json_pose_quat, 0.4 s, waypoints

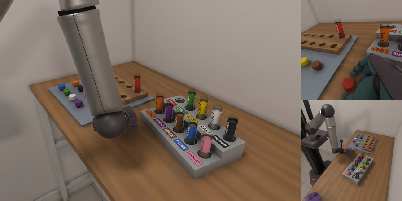R 478 97 20, -6 71 -70, 100 8 0, 28, tips 16 17 124, 15 74 125, 7 45 65, -10 41 58, -22 40 52. Base. Camera 184 -438 435, 57 67 -48, 77 -64 2
{"arm": {"position": [0.478, 0.097, 0.020], "rotation": [0.287, -0.624, -0.678, -0.262], "gripper": 0.028, "thumb": [0.016, 0.017, 0.124], "index": [0.015, 0.074, 0.125], "middle": [0.007, 0.045, 0.065], "ring": [-0.010, 0.041, 0.058], "little": [-0.022, 0.040, 0.052]}, "base": [0.000, 0.000, 0.000]}

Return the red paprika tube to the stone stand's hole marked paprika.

{"arm": {"position": [0.478, 0.097, 0.021], "thumb": [0.015, 0.017, 0.125], "index": [0.015, 0.076, 0.125], "middle": [0.006, 0.044, 0.074], "ring": [-0.010, 0.040, 0.065], "little": [-0.021, 0.039, 0.057]}}
